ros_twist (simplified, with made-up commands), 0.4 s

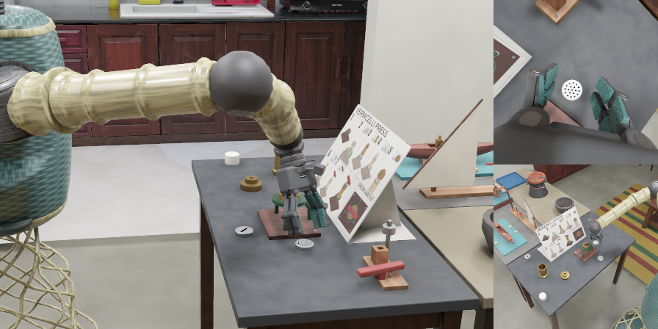R 723 -286 63, 13 -42 -90, -96 -29 0, 68. Camera 79 -1743 791, 30 89 -34, 95 -31 2

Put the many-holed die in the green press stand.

twist: {linear: {x: 0.002, y: -0.006, z: -0.012}, angular: {x: 0.00, y: 0.00, z: 0.00}}
gripper: {position: 0.068}
